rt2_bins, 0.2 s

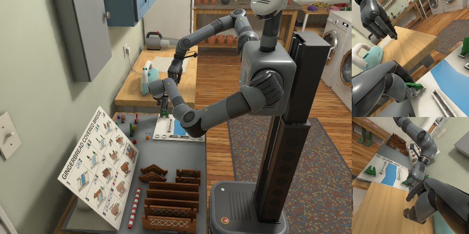R 475 -320 939, 0 0 -100, 42 91 0, 9, tips 17 28 123, 25 64 125, 6 44 75, -13 40 67. L 531 -152 844, 1 2 -100, 5 100 2, 2, tips 17 -38 123, 24 -57 124, 6 -57 124, -14 -43 56. Base. Camera 347 1065 1638, 8 -82 -56, -100 -9 -1

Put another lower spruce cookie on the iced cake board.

0 128 128 128 128 128 128 230 128 128 128 128 128 128 128 128 128 128 128 128 130 128 125 128 128 128 255 128 128 128 128 128 128 128 128 128 128 128 128 128 128 128
